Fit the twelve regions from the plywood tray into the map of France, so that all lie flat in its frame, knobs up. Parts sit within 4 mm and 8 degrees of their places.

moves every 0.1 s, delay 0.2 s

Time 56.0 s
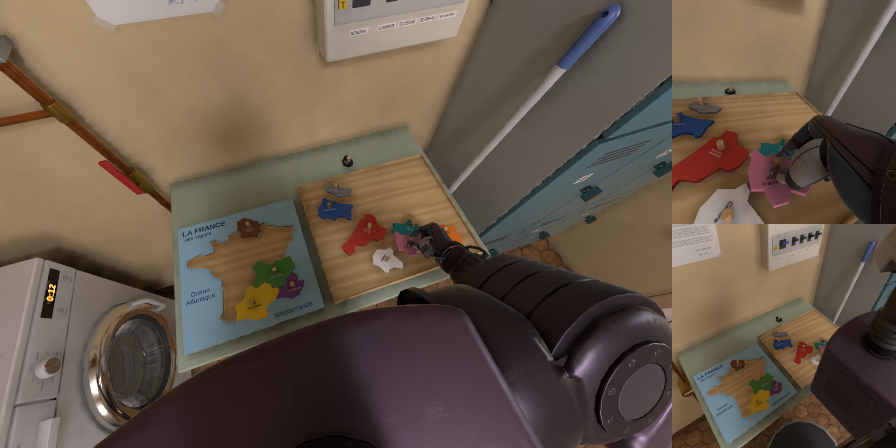C563 R550644315452585522541500591002t513529604i513549605m505538553r492535547l482535543e602585232

R439500500500497500500
R439499500500497500500
R439500500500497500500
R439500500499496500500e453530512
R438500499e452525513
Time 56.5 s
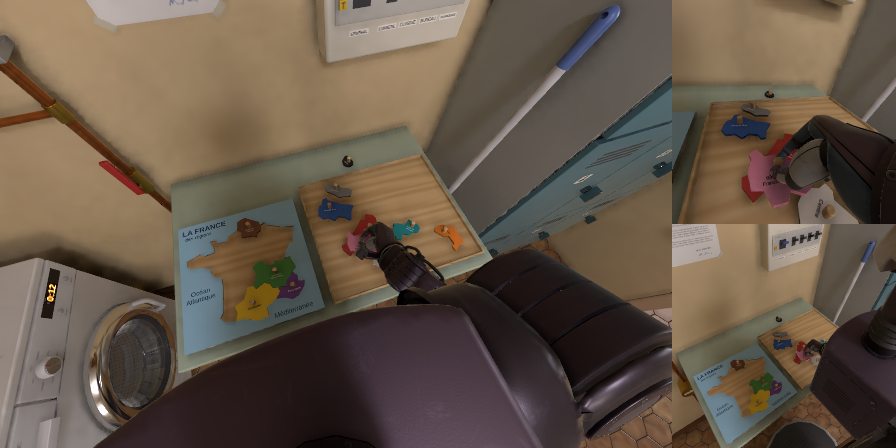C563 R515645315452585520536499593002t513529604i513549605m505538553r491536547l482535543e577610237

R439500499500497500500
R438499499500497500500
R439500498500497500500
R440501498500497501500e452508509
R443502498500497501500e456504510
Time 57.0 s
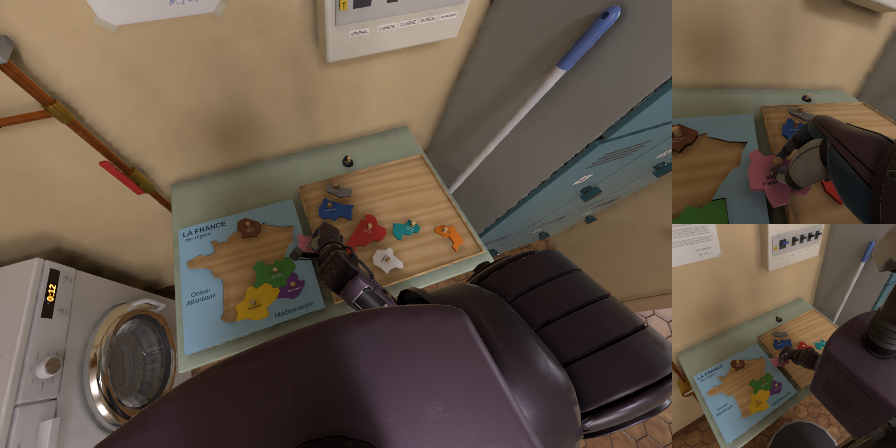C563 R486645315451586517532500595002t513529604i513548605m505538553r491536547l482535543e555619242

R453505498500497500500e465501512
R462508499e479500518
R475511499e491501521
R485513499e498501518
R493511500e501500510
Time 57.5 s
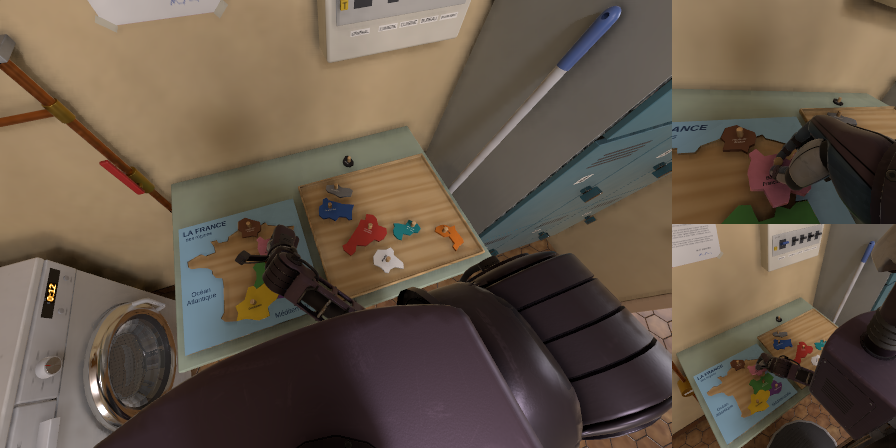C563 R461647314450586515528499596002t513529604i513548605m505538553r491536547l482535543e535621249

R497508500500499500500
hold
R499502500
R499501500
hold
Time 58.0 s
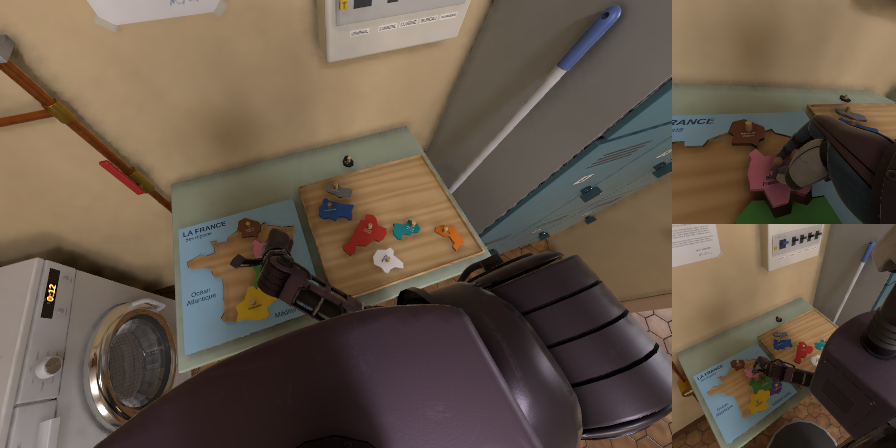C563 R458652314450586515527499596002t513529604i513548605m505538553r491536547l482535543e534621254

hold
hold
hold
R501500499
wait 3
R499502500
R499504501500499500500
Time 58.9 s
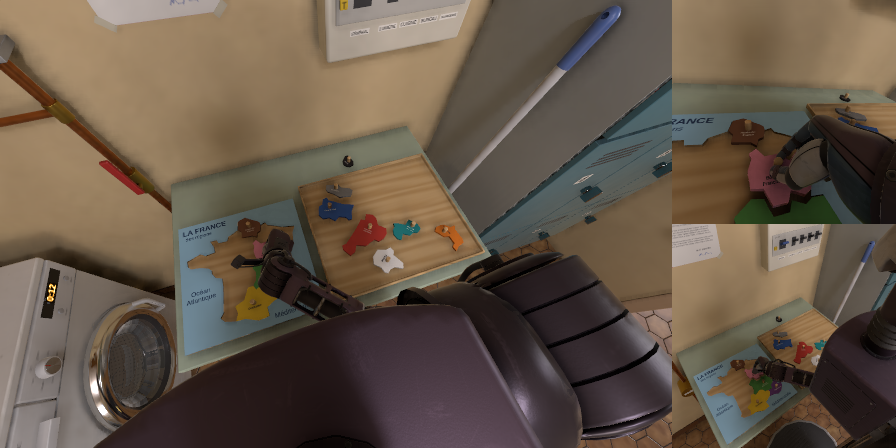C563 R458652314450586515527499596002t513529604i513548605m505538553r491536547l482535543e534621253

R500505501
R500505500
R500504497
R500502496
R501501496
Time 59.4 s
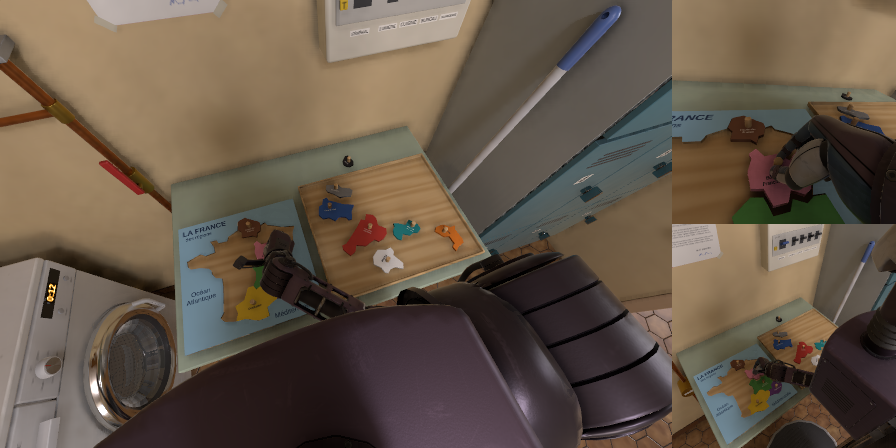C563 R458654313450585514526499596002t513529604i513548605m505538553r491536547l482535543e535621253

R501501496
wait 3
Rt500504499i500496499
Rt500500501i500500501
Rt500498500i500502500
Rt500496500i500503500
Ri500503499
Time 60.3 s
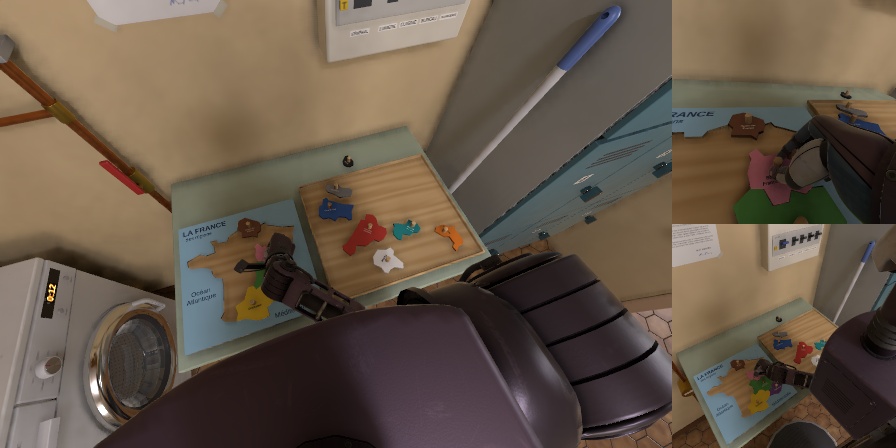C563 R459654312450585514526499597004t513527605i513550606m505538553r491536547l482535543e535621252

Rt500498500
Ri500502500m500499504r500500501l501498502
Rm500499503r500498505l500499502
R499497500t500497500i500504500m500499506r500499504l500499505
R499492500m500500504l500499503
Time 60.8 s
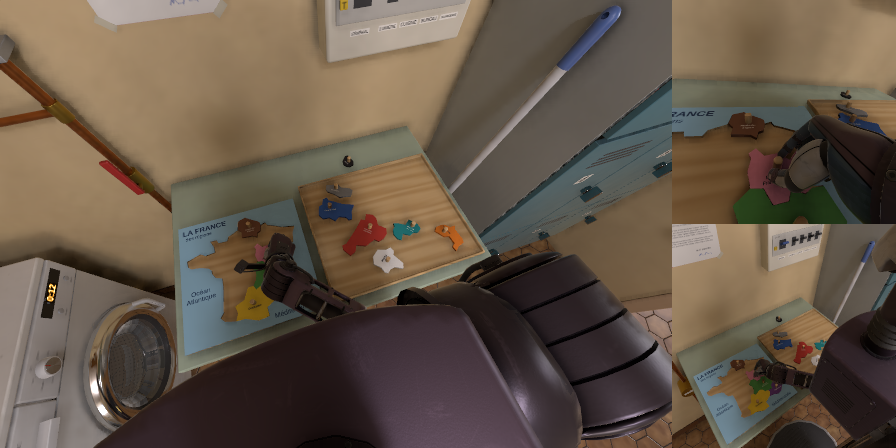C563 R459655312450585514526499596008t513525605i513553605m505537555r491536548l482534544e535621252

R503484502m500500503r500500502l500500502
R509478507500498500500i499501500m500500502l500500501
R521480516500495502500m500500502r500500502l500500501
R535489528500492503500l501500501e543498527
R546496536500489503500m500500502r500500502l501500501e557492536
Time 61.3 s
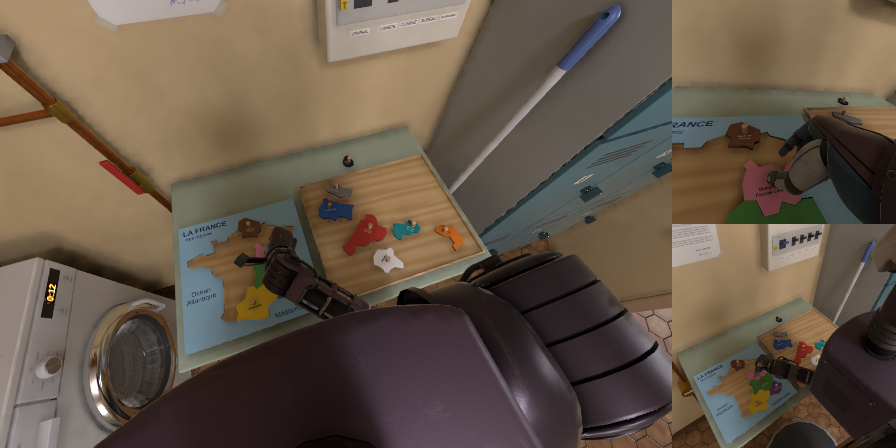C563 R462647314449585513524499597012t513522604i513557605m505536560r491534553l481533548e537621253

R550499540500488503500e560485537
R549499540500488502500l500500501e559478537
R548500538500488501500e556471537
R544500535500489501500
R537501530500491500500
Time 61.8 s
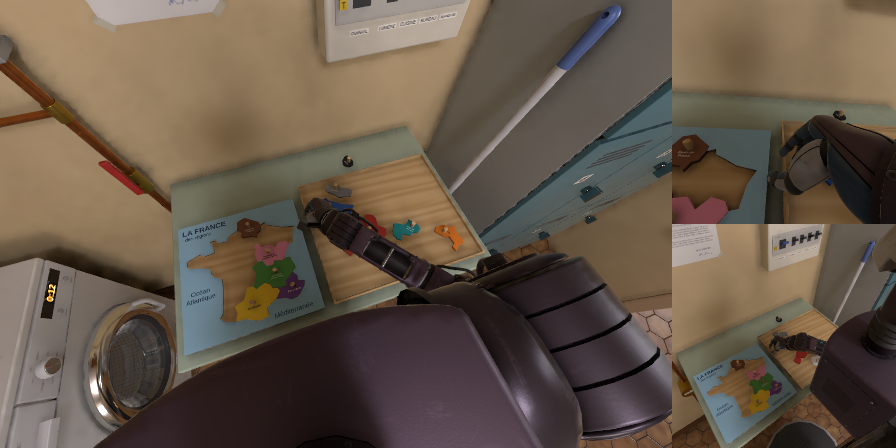C563 R489645335444583501502500600012t513522604i512557605m505536562r491534555l482533549e570612273

R529503523500493500500
R521504516499495500500
R514505511500497500500
R508506506
R504505502
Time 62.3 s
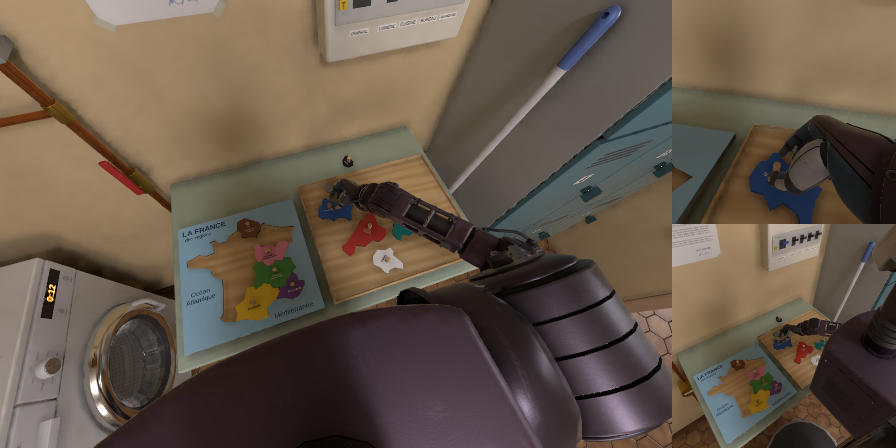C563 R503647345444583494490501600012t513522604i512557605m505536562r491534555l482533549e582602282

R500502500
R499501499
hold
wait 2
R495505502500499499500
R491510504
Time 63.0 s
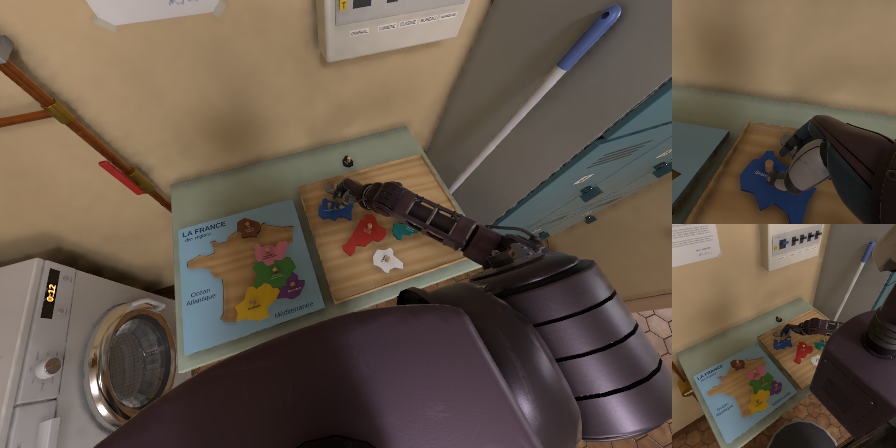C563 R505648347444582494489500599012t513522604i512557605m505536562r491534555l482533549e583601283

R490513503
R491513502i500499500
R494511500t500505499i501495499
R497508499t500502500i500497500
Rt500504499i500497499
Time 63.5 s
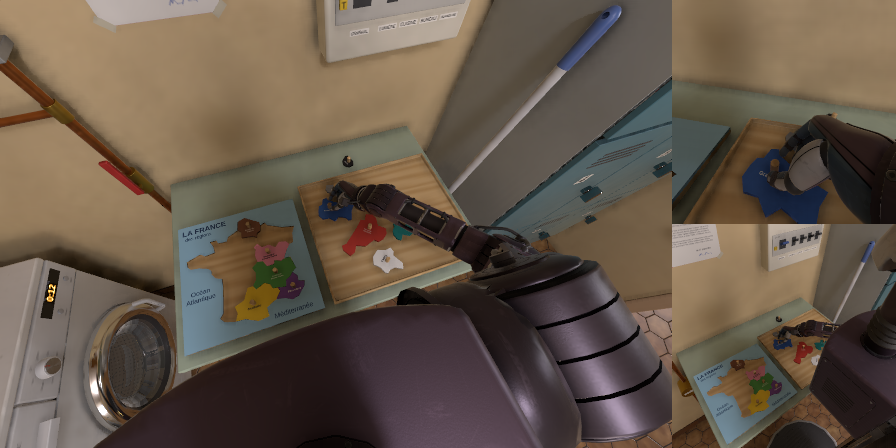C563 R501654348444583493489500599012t513522604i512557605m505536562r491534555l482533549e578603284

Rt500499500i500502500
Rt500503499i500497499
Rt500502501i500498501
Ri500498501
Rt499502501i500498501
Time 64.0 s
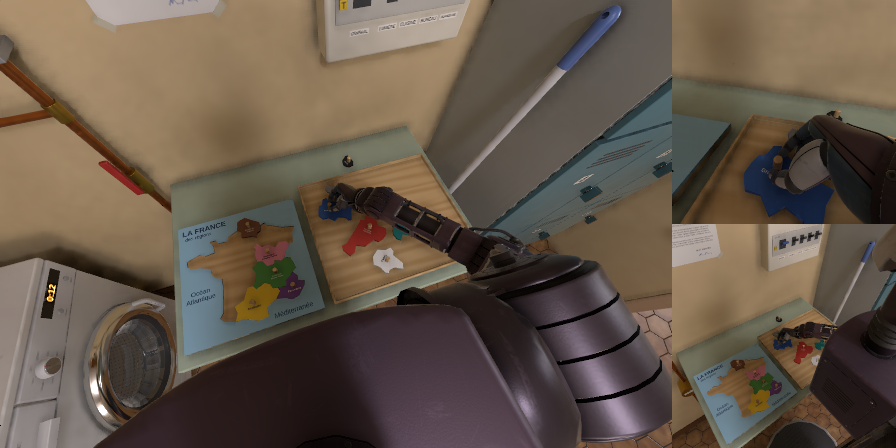C563 R501656348444583494489500599006t513526604i513553604m505536562r491534555l482533549e577604284

Rt500505500i501495500
Rt500506500i501494500
Rt500504500i500497500
Rt500505498i500495498
Rt501509496i502490496m500500498r500500498l501500498
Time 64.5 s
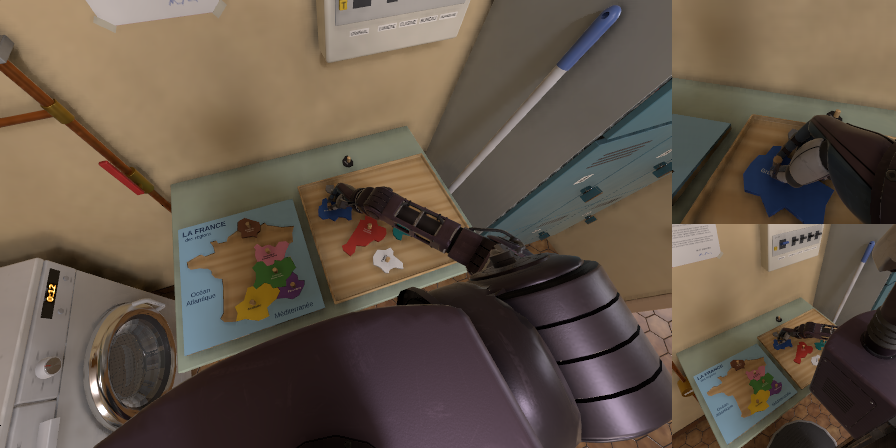C563 R501656348444583494489500599002t513529605i513550606m505536562r491534555l482533549e577604284

R499498500t501510496i502490496m500500497
R499492500t501511497i502490497r500500498
R499486500m500500497r500500498l500500498
R499481499r500500498
R499481499t501510497m500500497r500500498l500500498
R499486500
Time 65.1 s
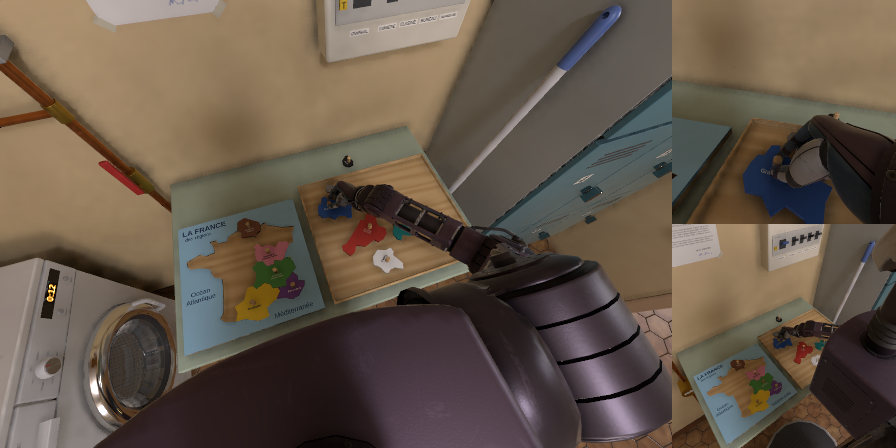C563 R501652348444583494489500599000t512530605i514550606m506536558r491534552l482533547e579603285

R499493500m500500497r500500498l500501498
hold
R499499499
Rt502510497m500501498r500501498l500501498
hold
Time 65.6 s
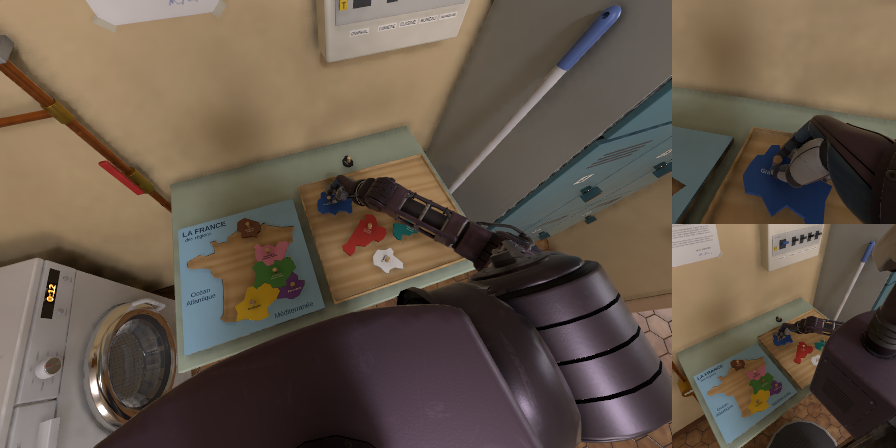C563 R500647348444583494489500599000t512530605i514550606m506537555r492534549l482534544e580602285

R497499498
R494496497500499499500
R485494493500498499500r500501499
R473495487500498499500e486507503
R462497481500497498500e477513502
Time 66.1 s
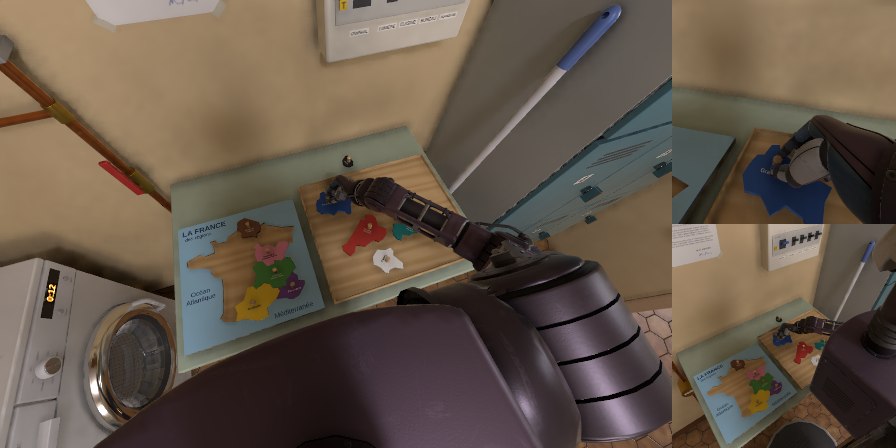C563 R500646348445583493488500599001t513530605i514550606m506538553r492535548l482535543e579602285

R453499477500496497500e468517500
R447500474500495498500
R445500473500495499500
R449502475500495500500
R458505479500496500500
